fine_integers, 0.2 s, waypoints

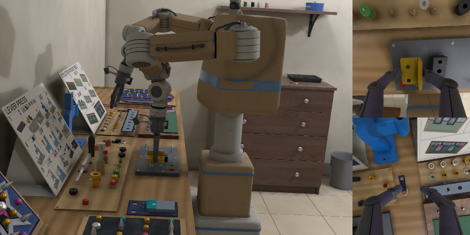R 450 -292 147, 28 -2 -96, -19 -98 -4, 38, tips 0 -28 145, 0 27 146. L 261 67 49, 1 1 -100, 0 -100 -1, 35, tips 0 26 145, 0 -26 146. Base. Camera 237 1543 562, -3 -97 -24, -100 1 5
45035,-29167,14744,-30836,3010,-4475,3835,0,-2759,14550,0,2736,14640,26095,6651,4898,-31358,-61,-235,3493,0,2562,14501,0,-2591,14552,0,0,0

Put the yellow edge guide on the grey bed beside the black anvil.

45040,-29140,14746,-30841,3005,-4482,3800,0,-2766,14547,0,2752,14637,26150,6621,4313,-31366,-70,-243,2037,0,-425,13189,0,1668,12377,3,-13,-3
